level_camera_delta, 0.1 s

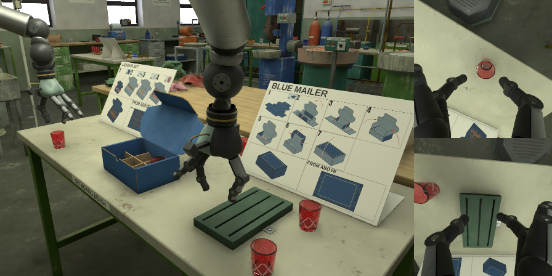R 22 332 614, -3 100 3, -79 -4 62, 51, tips 0 -36 145, 23 99 132, 0 33 146, -23 99 132. L -556 330 1149, 7 100 -7, -92 9 37, 60, tips 0 40 145, 23 -103 129, 0 -38 146, -23 -103 129. Base. Camera 1220, 0 33 94, 100 1 0

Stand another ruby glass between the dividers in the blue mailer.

R535499446500513499501t500500500i500503497m500500500r500505495 L500500500500500500501t500500500i500500500m500500500r500501500 B500500500
